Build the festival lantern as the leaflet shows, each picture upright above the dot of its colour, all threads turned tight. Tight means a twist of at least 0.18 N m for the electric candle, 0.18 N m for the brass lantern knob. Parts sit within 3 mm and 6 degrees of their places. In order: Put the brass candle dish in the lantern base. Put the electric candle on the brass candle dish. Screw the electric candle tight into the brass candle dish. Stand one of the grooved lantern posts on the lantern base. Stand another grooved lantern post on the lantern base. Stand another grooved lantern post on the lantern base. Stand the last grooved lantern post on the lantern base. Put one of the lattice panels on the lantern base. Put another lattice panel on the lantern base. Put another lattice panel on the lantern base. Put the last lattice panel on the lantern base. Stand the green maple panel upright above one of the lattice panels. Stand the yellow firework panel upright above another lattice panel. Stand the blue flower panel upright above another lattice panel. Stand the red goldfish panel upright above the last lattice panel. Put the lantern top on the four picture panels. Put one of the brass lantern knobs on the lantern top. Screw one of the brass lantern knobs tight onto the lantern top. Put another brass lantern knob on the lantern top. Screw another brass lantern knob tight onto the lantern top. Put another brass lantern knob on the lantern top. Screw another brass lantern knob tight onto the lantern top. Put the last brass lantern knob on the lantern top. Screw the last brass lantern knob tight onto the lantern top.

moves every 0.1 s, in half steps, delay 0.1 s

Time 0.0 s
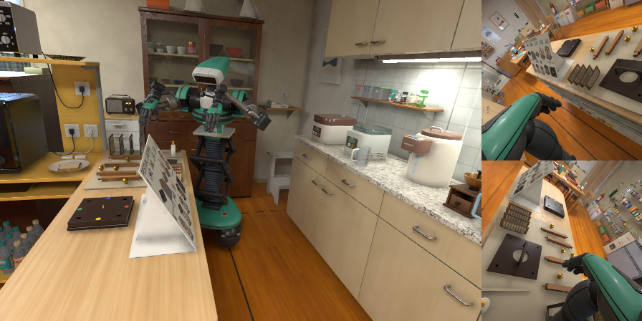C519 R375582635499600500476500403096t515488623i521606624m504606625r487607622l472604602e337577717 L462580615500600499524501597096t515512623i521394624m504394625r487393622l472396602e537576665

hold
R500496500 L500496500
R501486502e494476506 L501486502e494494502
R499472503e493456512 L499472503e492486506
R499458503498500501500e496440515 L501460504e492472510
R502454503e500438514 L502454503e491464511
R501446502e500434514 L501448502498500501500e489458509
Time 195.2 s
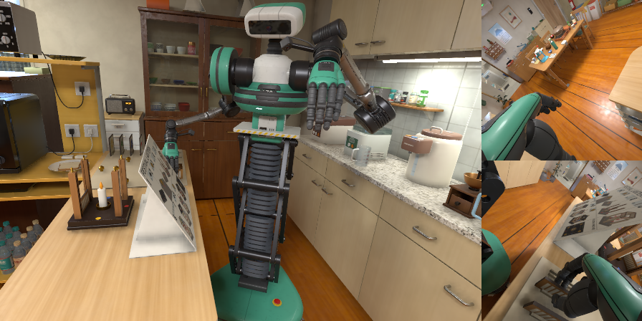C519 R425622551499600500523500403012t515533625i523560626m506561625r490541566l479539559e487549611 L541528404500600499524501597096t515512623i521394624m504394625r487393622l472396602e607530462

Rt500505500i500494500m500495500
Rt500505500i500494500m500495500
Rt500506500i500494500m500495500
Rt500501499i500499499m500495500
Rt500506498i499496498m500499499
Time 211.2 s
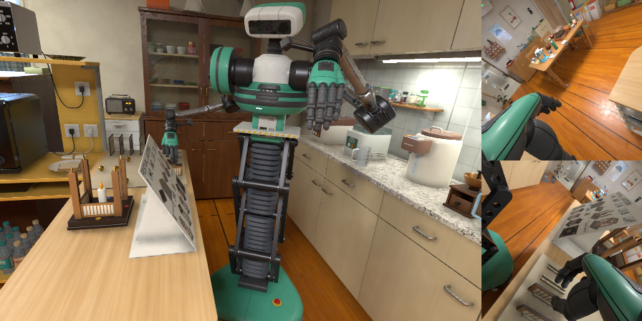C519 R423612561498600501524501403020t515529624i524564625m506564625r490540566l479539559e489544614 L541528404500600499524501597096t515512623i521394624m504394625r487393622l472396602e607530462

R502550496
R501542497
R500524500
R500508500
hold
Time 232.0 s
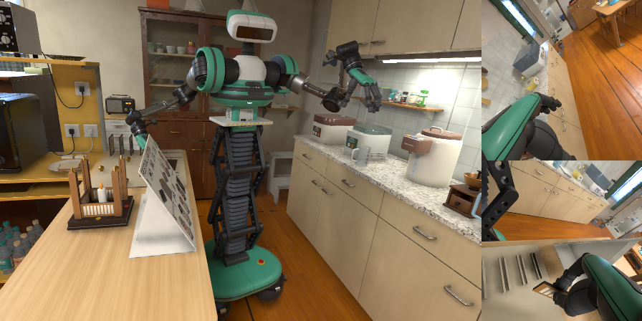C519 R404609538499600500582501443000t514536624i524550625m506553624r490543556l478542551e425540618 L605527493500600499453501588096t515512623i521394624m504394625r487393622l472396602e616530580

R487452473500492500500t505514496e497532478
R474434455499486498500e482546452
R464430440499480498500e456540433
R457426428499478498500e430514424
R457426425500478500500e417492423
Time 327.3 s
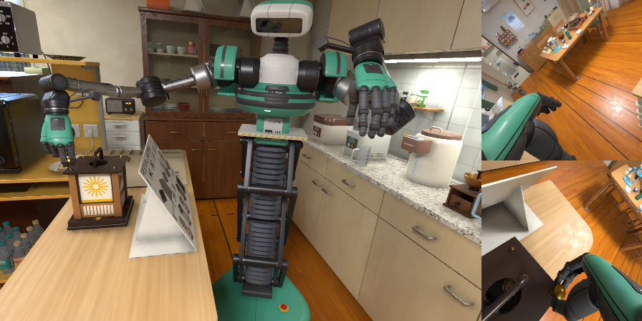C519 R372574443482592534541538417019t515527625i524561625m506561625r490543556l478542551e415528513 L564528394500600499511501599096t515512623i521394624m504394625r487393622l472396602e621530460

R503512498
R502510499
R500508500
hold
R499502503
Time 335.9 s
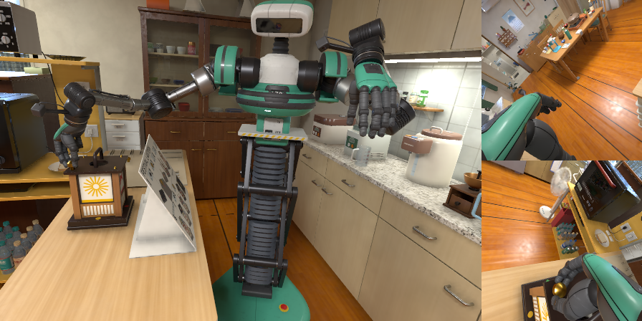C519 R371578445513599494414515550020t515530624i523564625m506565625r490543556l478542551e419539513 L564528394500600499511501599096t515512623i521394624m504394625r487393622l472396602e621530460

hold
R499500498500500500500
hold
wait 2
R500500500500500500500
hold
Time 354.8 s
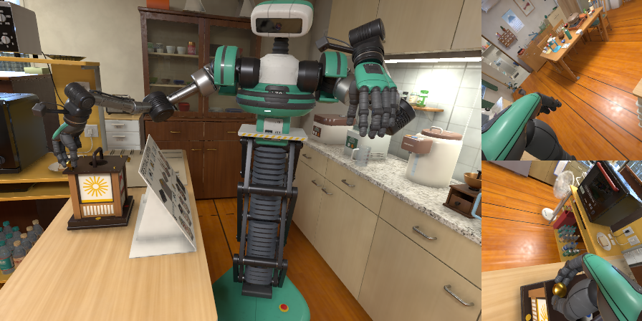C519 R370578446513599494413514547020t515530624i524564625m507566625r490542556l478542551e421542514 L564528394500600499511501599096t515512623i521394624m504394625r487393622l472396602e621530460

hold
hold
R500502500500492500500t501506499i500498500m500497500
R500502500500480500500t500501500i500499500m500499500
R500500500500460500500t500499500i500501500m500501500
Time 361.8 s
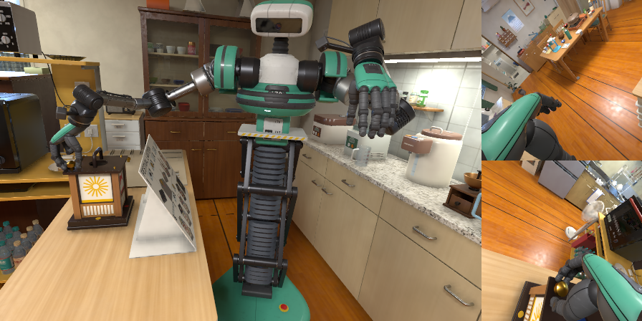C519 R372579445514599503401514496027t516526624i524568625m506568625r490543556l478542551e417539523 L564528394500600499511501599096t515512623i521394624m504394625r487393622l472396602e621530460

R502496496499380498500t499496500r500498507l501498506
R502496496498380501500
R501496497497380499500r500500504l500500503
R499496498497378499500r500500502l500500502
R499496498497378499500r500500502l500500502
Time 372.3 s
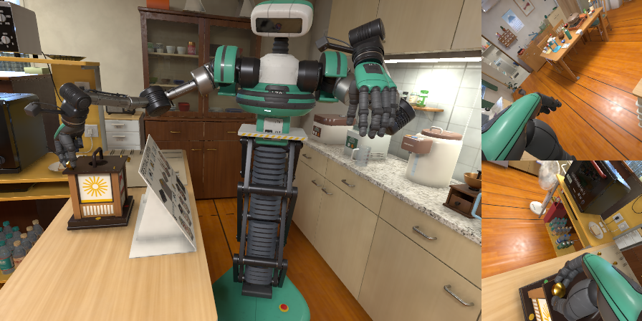C519 R370578446512599492420514559020t515529624i524564625m506564625r490543556l478542551e419536512 L564528394500600499511501599096t515512623i521394624m504394625r487393622l472396602e621530460

R499500498500440500500t500499500i500502500m500502500
R498500497500414500500t500499500i500503500m500503500
R498498497500394500500t500498500i500503500m500503500e470460578
R501498497500384500500t500494500i500506500m500506500r500498504l500498503
R504496495499380498500t500495500l500499503
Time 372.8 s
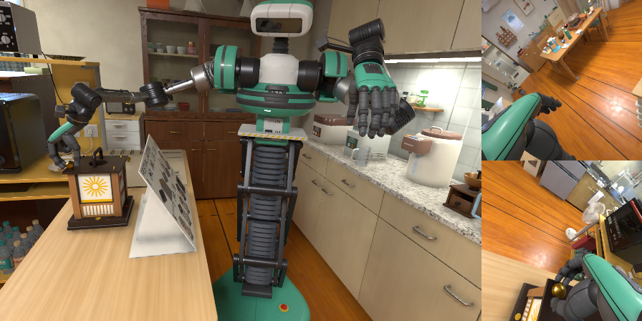C519 R370578445514599504401514494027t515526624i524568625m506567625r490543556l478542551e414532525 L564528394500600499511501599096t515512623i521394624m504394625r487393622l472396602e621530460

R506498494499380498500r500498507l501498506
R504496492499380498500r500500504l500499504
R502498496499382498500r500500504l500500503
R502498496497386499500l500500502
R502500499497404499500r500500502
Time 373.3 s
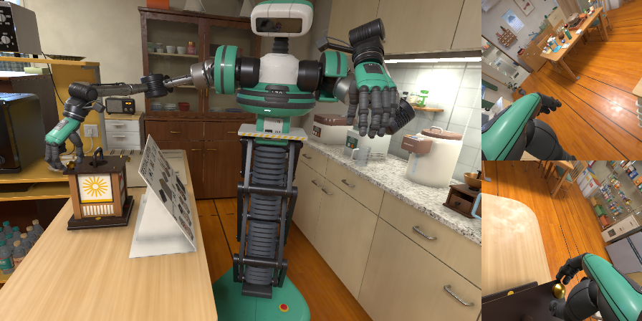C519 R371578444503599516457516411035t515521624i524572625m506572625r490541563l478540557e411524537 L564528394500600499511501599096t515512623i521394624m504394625r487393622l472396602e621530461

R502500499497426499500
R500498500499452498500r500499501l501500501
R501498502499472498500t500503500i500498500m500499500r500499501l501499501
R501498502500488500500t500505500i500495500m500496500r500499501
R503500501500496500500t500505500
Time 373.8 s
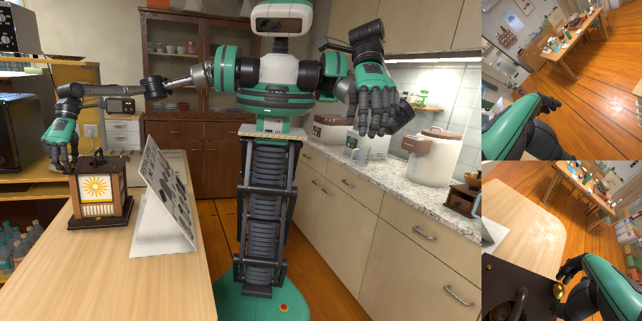C519 R371578444496599515504516401033t515523624i524571625m506571625r490540565l479539559e411526533 L564528394500600499511501599096t515512623i521394624m504394625r487393622l472396602e621530461

Rt500505500i500495500m500496500
R500500500t500504500i500495500m501496500
Rt500504500m501496501
Rt500501500i499500500m500501501
Rt501505498i499499499m500500499r500500499
Rt501509497i499497499m499498498r500500497l500500498
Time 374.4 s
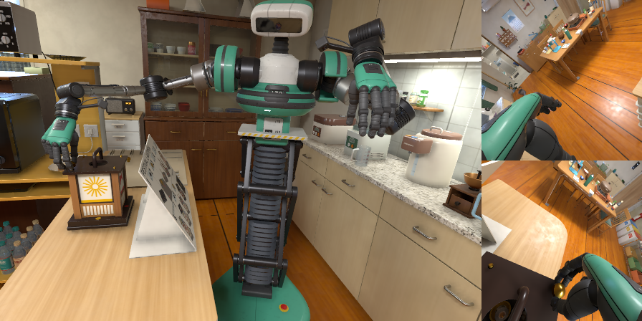C519 R371578444496599515505516401022t515527625i524565625m507565626r490540566l479539559e411526533 L564528394500600499511501599096t515512623i521394624m504394625r487393622l472396602e621530461

Rt501510497i500495498l501500497
R500500500500502500500i499494499m500496499r500500497
R500500500500512500500r500500497l501501497
R500498500500528500500r500500497
R498500501500560500500t501509498r500500497l500500498
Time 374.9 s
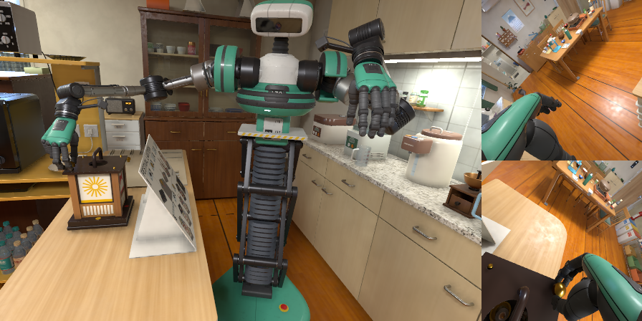C519 R371578444497599515499515401020t515530624i523564625m506565625r490540561l480539555e411526534 L564528394500600499511501599096t515512623i521394624m504394625r487393622l472396602e621530461

R496500501500590500500r500500497l500500498
R496500501500608500500l500500498
R498502501500614500500r500501498l500501498
R499502503502616499500
R501504504502616499500
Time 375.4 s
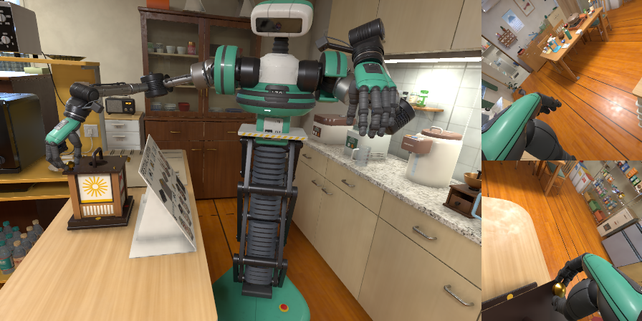C519 R371578444509599512427515434020t514529624i523564625m506565625r491540558l479540552e410523536 L564527394500600499511501599096t515512623i521394624m504394625r487393622l472396602e621530461

R501506502503616501500t503510498r499501499l500501499
R504506499503616501500
R509506499503616498500
R510508501503614498500r500501499l500501499
R510508501503578498500
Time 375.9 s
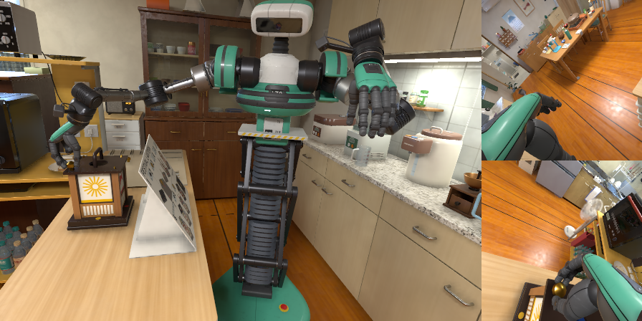C519 R371578445515599497405515529020t514530624i523564625m506565625r490541557l478541551e416534518 L564528394500600499511501599096t515512623i521394624m504394625r487393622l472396602e621530461

R507506500504534499500
R504508499503508498500
hold
hold
R500500500500500500500
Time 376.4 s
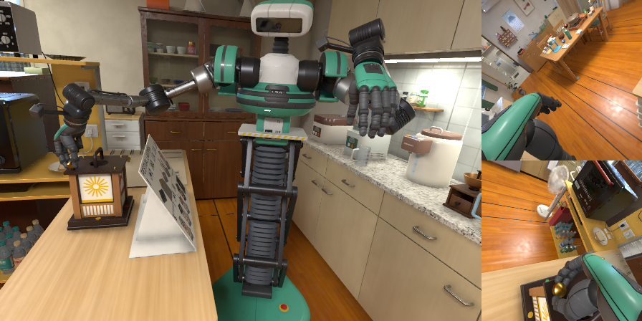C519 R371578445513599494416514552020t514530624i523564625m506565625r490542556l478542551e417535514 L564527394500600499511501599096t515512623i521394624m504394625r487393622l472396602e621530461

hold
hold
hold
hold
R500500500500500500500
hold
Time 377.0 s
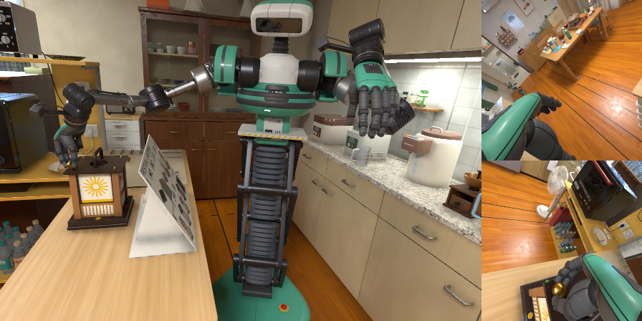C519 R371578445513599494416514552020t514530624i523564625m506565625r490542556l478542551e417535514 L564528394500600499511501599096t515512623i521394624m504394625r487393622l472396602e621530461

hold
hold
R504504499499490498500t502508498r500501500
R506508498499480498500t501503499i500498499m500499499
R504508499500460500500t500499500i500501500m500501500r500499500
R499506498500440500500i500501500r500499500
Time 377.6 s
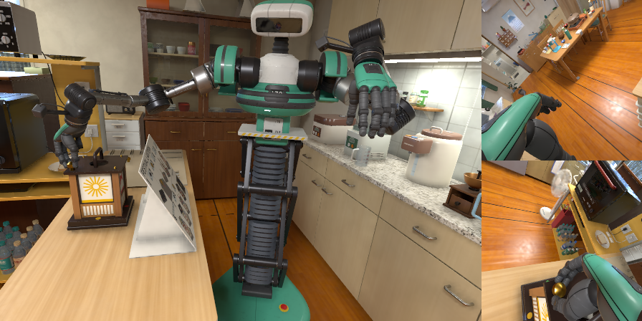C519 R371578445513599494413514547020t515529624i524565625m506565624r490543556l478542551e417535516 L564528394500600499511501599096t515512623i521394624m504394625r487393622l472396602e621530461

R496500498499414498500t499498500i500501500m500502500
R493494497499396498500t499497500i500502500m500503500
R494492499500386500500t500495500i500505500m500505500l500500501
R494492499500388500500t500494500i500506500m500505501r500499504l500499501
R497494499500404500500m500503501l501498505
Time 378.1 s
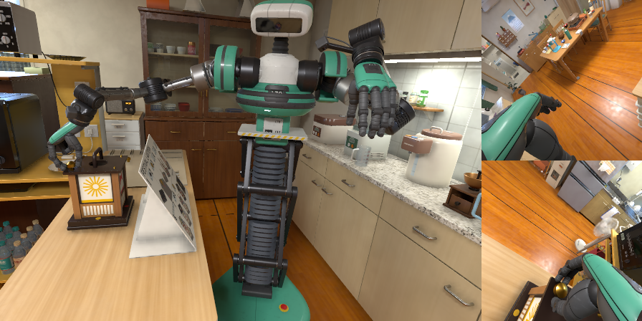C519 R371579445513599507405514473028t514526624i524568625m506569625r490542556l478542551e411527531 L564528394500600499511501599096t515512623i521394624m504394625r487393622l472396602e621530461

R498496497497426499500t501497500r500499507l501497505
R498496497497452499500l501499505
R499498498497474499500t501503500i500497500m500497500r500500505l500499505
R500498500500490500500t500505500i500495500m500494500
Ri500495500l500500502
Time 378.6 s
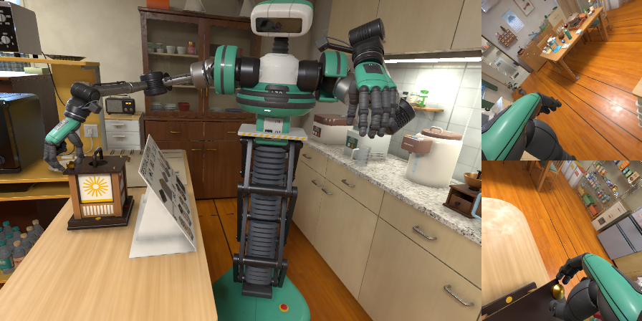C519 R371578444507599513436514425035t515522624i524572625m506572626r490540564l479539558e410522537 L564528394500600499511501599096t515512623i521394624m504394625r487393622l472396602e621530461

R500498500t500504500i500495500m500494500
Rt500503500i500495500m500496500
Rt500503500i500496500m500497500
Rt500501500i500499500
Rt500505499i500498499m500497499r500500499l500500499
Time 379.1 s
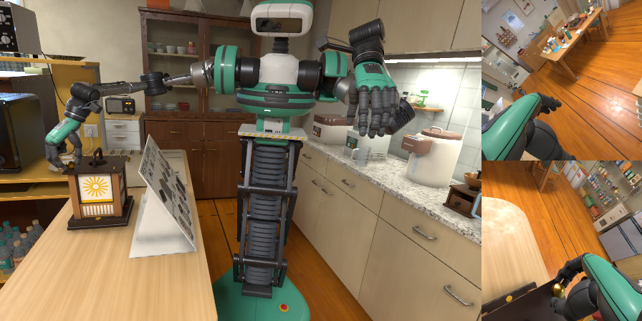C519 R371578444507599513436515424022t515527624i524564625m506564626r490540565l479539559e410522537 L564528394500600499511501599096t515512623i521394624m504394625r487393622l472396602e621530461

Rt501510498i499496499m500496498r500500497l501500497
Rt501511497m500495497
R500500500500502500500t501512497i499494499m500494498r500500497l501501497
R500500500500514500500r500500497l501500497e498488501
R498500501500530500500l500500498
R498500504500556500500r500500497l500500498
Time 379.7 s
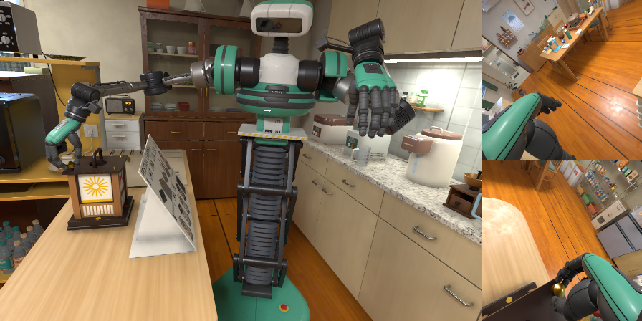C519 R371578444508599513432515428020t515528624i524563626m507563625r491540561l480539555e410521537 L564527394500600499511501599096t515512623i521394624m504394625r487393622l472396602e621530461

R498500504500580500500
R498500504500594500500m499494498r499501497l500501498
R498500504500596500500
R501500504500596500500
R501500504502596499500r500501499l500501499
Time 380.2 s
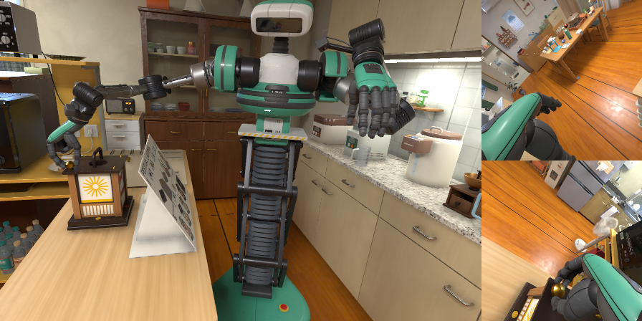C519 R370578445514599503401514492020t515528624i524563626m506563625r490541558l479540552e411525530 L564528394500600499511501599096t515512623i521394624m504394625r487393622l472396602e621530461

R501500504502596499500
R502500503502590499500
R504500502503558501500t503511497i499495498r500501499l500501499
R502500503501524502500t503509498i499496499m500496499
Rt503508499i499497499
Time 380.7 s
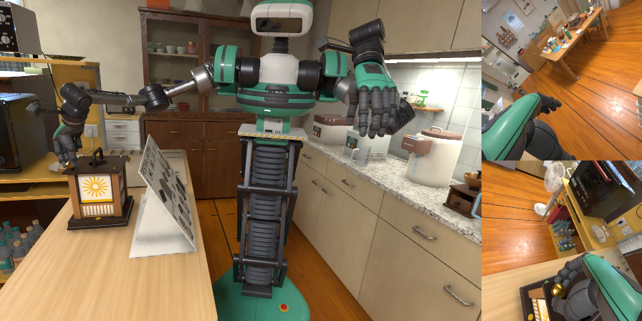C519 R370578446512599493419514557019t514528624i524563625m506562625r490542556l478542551e417534514 L564528394500600499511501599096t515512623i521394624m504394625r487393622l472396602e621530461

Rt503509498i499496499
Rt503511497m500495498
Rt502509498i499496499m500497499
R499500498500492500500t501503500i500499500m500499500
R499500498500480500500t500499500i500501500m500501500
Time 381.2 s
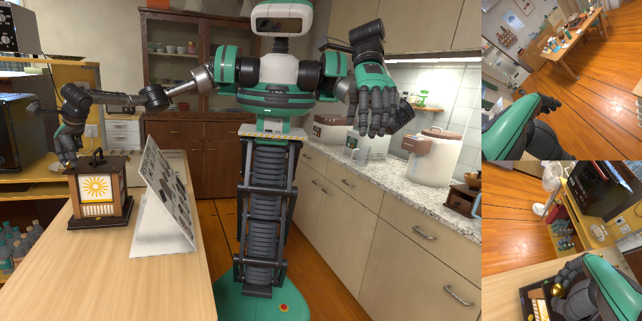C519 R370578446512599493419514557020t514528624i524563625m506562625r490542556l478542551e417534514 L564528394500600499511501599096t515512623i521394624m504394625r487393622l472396602e621530461

R498500501500460500500t500499500i500501500m500502500
R498500501500444500500t500498500i500502500m500502500
R497500499500434500500t500498500i500503500m500503500
R499498498499432498500t500495500i500506500m500507500r500499501l500499501
R499498498499434498500t500494500i500507500m500508500r500497503l500500503
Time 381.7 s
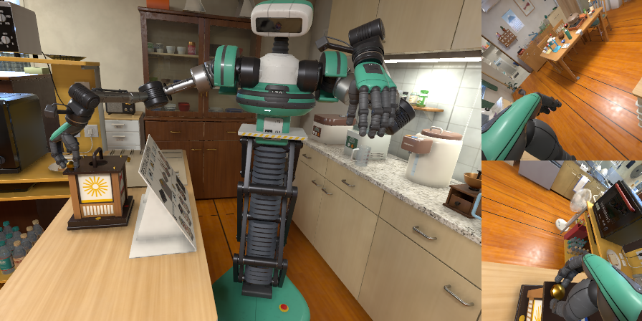C519 R370578446514599499403514518027t515524625i524566626m506565626r490542556l478542551e414532522 L564528394500600499511501599096t515512623i521394624m504394625r487393622l472396602e621530461

R501498497500434500500r500498506l500499504e482458546
R501498497500434500500t500500499l501498506
R501498497500438500500t500502500r500500503
R502498499499456498500r500500502l500500502
R502498499499476498500t500501500r500500502l500500502
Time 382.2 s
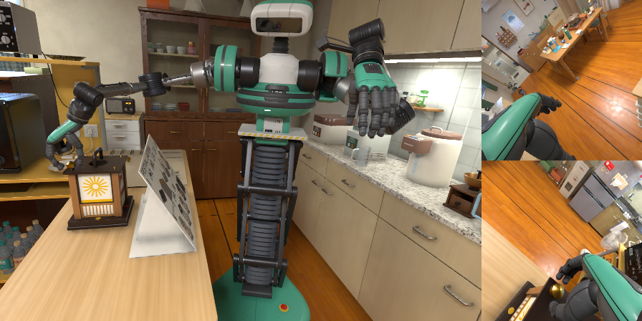C519 R370578445512599508408514463037t515521624i524572626m506572626r490540562l478540558e410522533 L564528394500600499511501599096t515512623i521394624m504394625r487393622l472396602e621530461

R501498497500490500500r500500502
Rr500500502l501499502
R500500500r500500502
hold
hold
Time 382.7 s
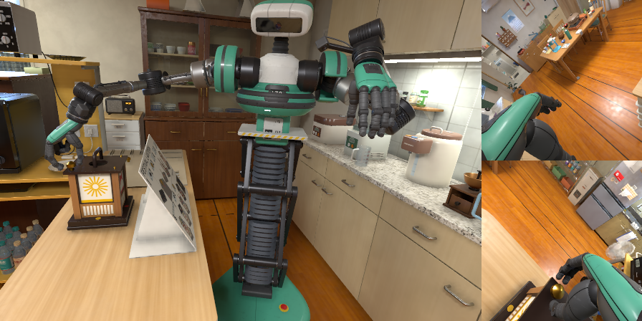C519 R370578445511599509411514456036t515521624i524572626m506572626r490540565l479539560e410521534 L564528394500600499511501599096t515512623i521394624m504394625r487393622l472396602e621530461

R498498501500496500500
R498500501500494500500t500503500i500496500m500496500
Rt500508500i500491500m500491500
Rt500512500i500487500m500487500
Rt500511500i500494500m500494500
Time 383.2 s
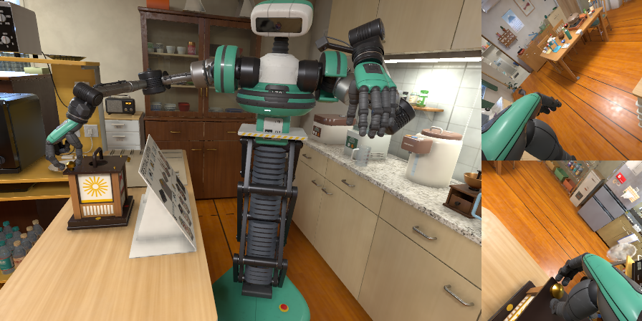C519 R370578445511599510412515454026t515526624i524566626m506566626r490540566l479539560e410520534 L564528394500600499511501599096t515512623i521394624m504394625r487393622l472396602e621530461

Rt500497500m500494500
Rt501512496i498492497m500495497r500501499l500500499
Rt503524491i498486495m500490494r500500497l500500497
Rt503527491l501500497
Rt503524492m499493497r500500497
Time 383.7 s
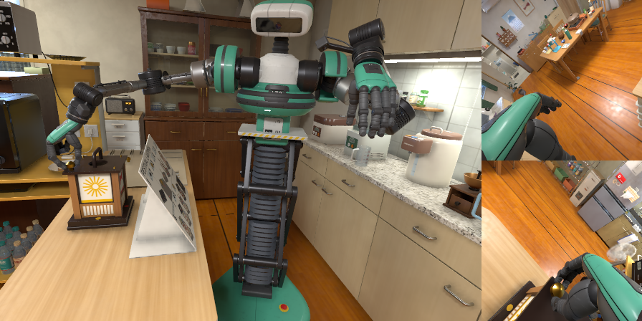C519 R370579445511599510412514454018t515528624i524563626m506560624r490540564l479539558e410520534 L564528394500600499511501599096t515512623i521394624m504394625r487393622l472396602e621530461

Rt503523492m499493497r500500497l501501497
R500498500500502500500
R501498502500516500500r500500497l500500498
R499498503500534500500r500500497l500500498
R501498504500542500500
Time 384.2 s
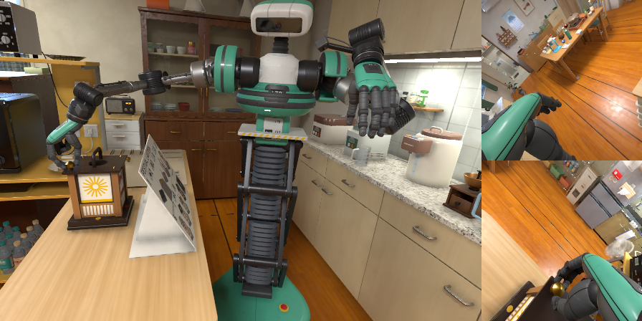C519 R370578445512599508409514461017t514529624i525563626m506560624r490540560l479540554e410521534 L564528394500600499511501599096t515512623i521394624m504394625r487393622l472396602e621530461

R501500504500544500500r500501498l500501498
R501500504500544500500
R501498504502542499500t506523492i496486495m500492497l500501498
R501498504502528499500t507526490i496484494m500491496r499501499
Rt507529488i496482493m500489495l500501499
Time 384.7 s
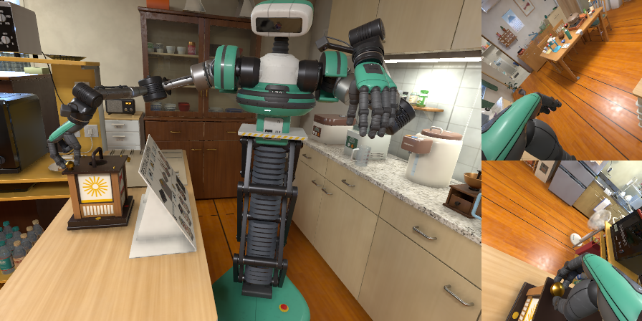C519 R370578446514599503401514498017t513530624i525563626m506560624r490541557l479541551e412527528 L564528394500600499511501599096t515512623i521394624m504394625r487393622l472396602e621530461

Rt508530488r499501499
Rr500502499
R501500502500502500500
R501500502500514500500
R499500503500528500500
R501500504500538500500
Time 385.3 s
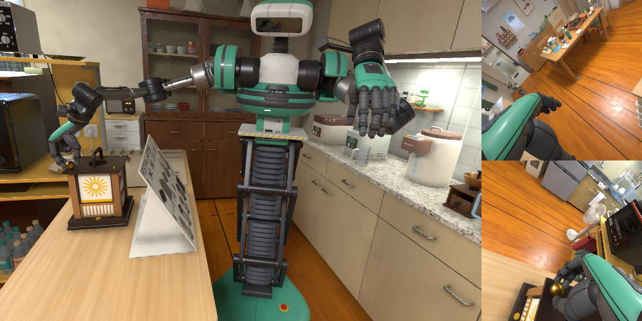C519 R370578446514599501401514505016t513530624i525563625m506560624r490543556l478542551e412528527 L564528394500600499511501599096t515512623i521394624m504394625r487393622l472396602e621530461

R501500504500544500500
R502500503502546499500t509530488i496481493
R501500504502542499500
R501500504500526500500
R499500503500512500500t511531487
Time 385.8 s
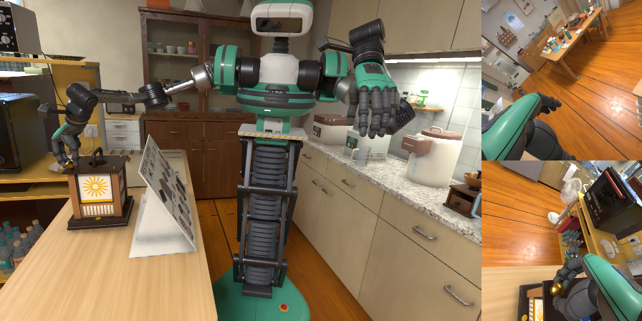C519 R370578446513599496410514541015t512530624i526562625m506559624r490543556l478542551e415533519 L564528394500600499511501599096t515512623i521394624m504394625r487393622l472396602e621530461

hold
hold
R499500503500514500500
R501500504500530500500
R501500504500540500500t513531487i494481492m499490496
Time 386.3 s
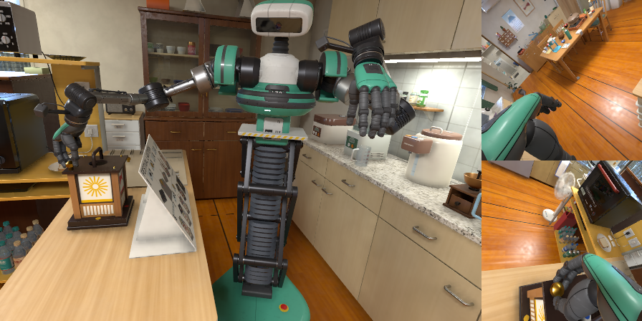C519 R370578446513599494413514547015t512530624i526562625m506559624r490543556l478542551e416533518 L564528394500600499511501599096t515512623i521394624m504394625r487393622l472396602e621530461

R502500503501540497500
R501500504502528499500
hold
R498500504500504500500t514531486
hold
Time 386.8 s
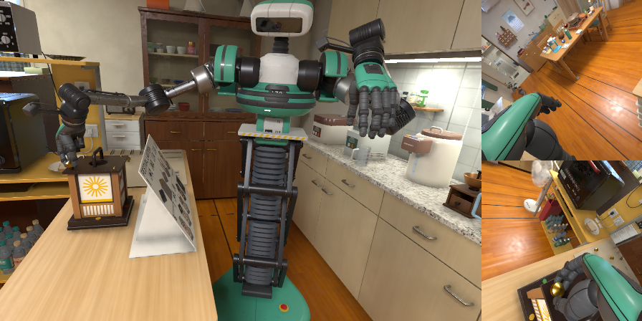C519 R370578447511599492426514565016t512530624i525562625m506559624r490543556l478542551e418535512 L564528394500600499511501599096t515512623i521394624m504394625r487393622l472396602e621530461

hold
R498500501500500500500
Rt515532486m500491496
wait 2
R498500501500500500500
hold
Rt516532486i496480492
hold
Rt515531487m500492497
Rt508515496i497491497m500496499
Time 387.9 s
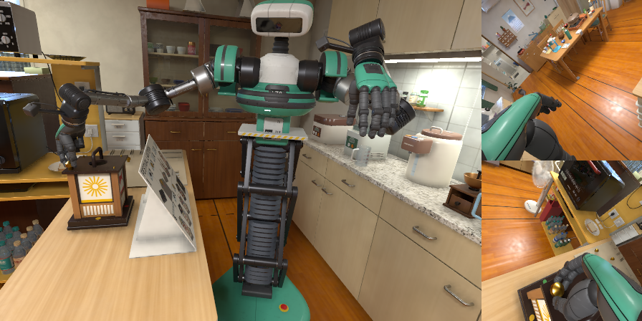C519 R370578447511599492425514565016t513530624i525562625m506559624r490543556l478542551e418535512 L564528394500600499511501599096t515512623i521394624m504394625r487393622l472396602e621530461

Rt499500500i499500500m499500500
Rt500499500i500501500m500501500
R500500500t500499500i500502500m500502500
Rt501499500i500502500m500503500
Rt501498500i500503500m500504500
Rt502493500i500508500m500510501r500500503l500499501
Rt503492500i499508500m500510501r500499504l501498505
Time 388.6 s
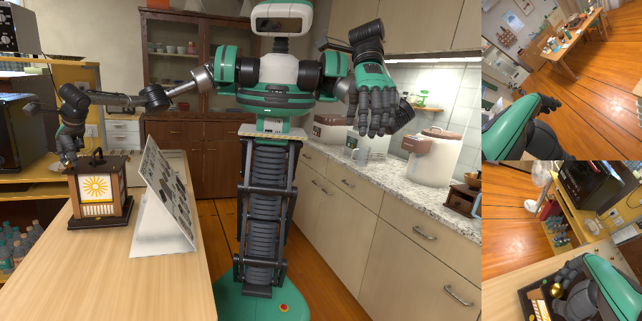C519 R370578447511599491425514565023t512526624i525566626m506562624r490543556l478542551e418535512 L564528394500600499511501599096t515512623i521394624m504394625r487393622l472396602e621530461

Rt504493500r500496505l500498504
Rt502498500m500504500r500498505l501498504
Rt500501500r500500504l500499504
Rr500501503
Rt500502500r500500502l500500503
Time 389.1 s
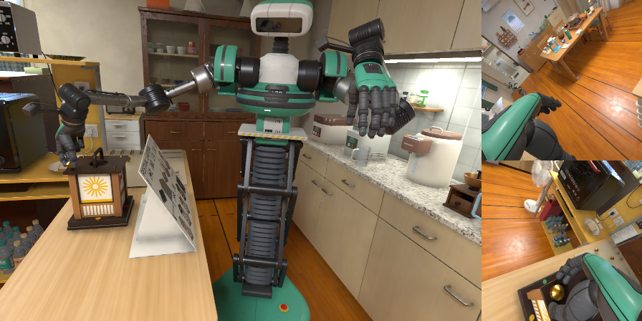C519 R370578447511599491425514565040t515518624i524574626m506573625r490541563l479539557e418535512 L564528394500600499511501599096t515512623i521394624m504394625r487393622l472396602e621530461

Rt500501500r500500502
Rr500499501
Rr500499501
Rm500501500
R501482504t500498500i500502500m500502500
R497456509499500498500
R484456537500494500500
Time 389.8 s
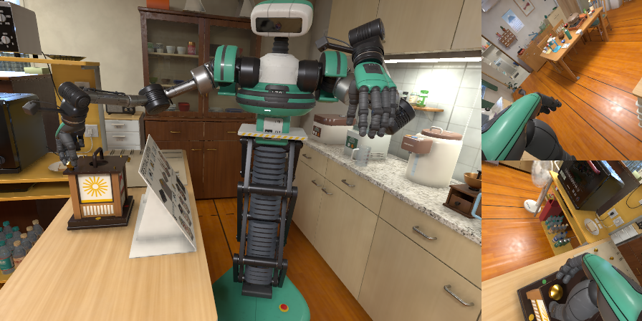C519 R370576447511599491425514565040t515519624i524575626m506575625r490540566l478539560e418534512 L564528394500600499511501599096t515512623i521394624m504394625r487393622l472396602e621530461

R465480574501484502500
R457502591503478501500e464452604
R461506582501480502500e471446594
R469506569501482502500e487470574
R472510567501482502500e503508565
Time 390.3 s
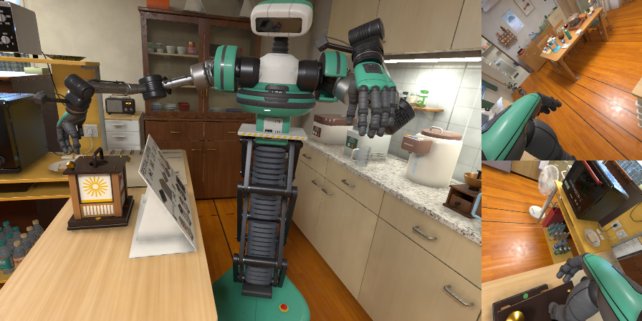C519 R362573464511599494417512554042t515518624i524575626m506575625r490540566l478539560e411525530 L564527394500600499511501599096t515512623i521394624m504394625r487393622l472396602e621530461

R466512578502480503500e516536571
R460514594502478503500
R457518605502476503500
R459520612503476505500
R465526610502474506500
